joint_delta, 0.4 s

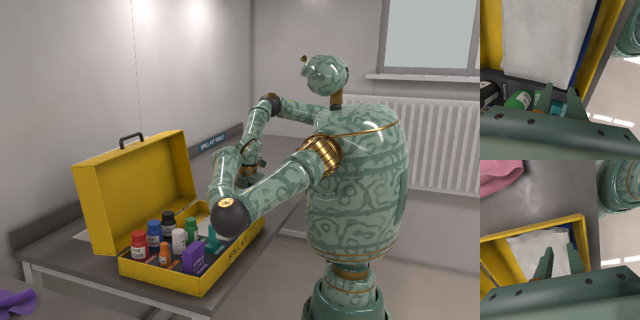R joints 114 -10 -107 98 -105 83 -10, 352 111 94, 6 1 -100, -100 -2 -6, 26. L joints 59 66 -52 139 121 -125 22, 352 270 92, 6 1 -100, -100 -2 -6, 29. Torso joints 290. Base. Camera -210 1314 667, 42 -86 -30, -90 -43 -1

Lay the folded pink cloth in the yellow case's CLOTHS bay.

R529514531476547536438504 L601491476471621446537504 B500500500
